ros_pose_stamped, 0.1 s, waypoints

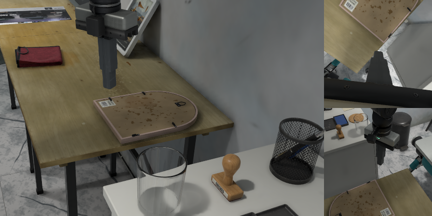R 645 95 895, 6 0 -100, 54 -84 3, 0. Camera 378 -674 1293, 41 77 -49, 90 -43 7
pose: {position: {x: 0.6455, y: 0.0947, z: 0.8954}, orientation: {x: 0.958, y: 0.284, z: 0.026, w: 0.010}}
gripper: {position: 0.0000}

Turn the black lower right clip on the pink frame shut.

pose: {position: {x: 0.7023, y: 0.0846, z: 0.8051}, orientation: {x: 0.892, y: 0.449, z: 0.048, w: 0.016}}
gripper: {position: 0.0001}
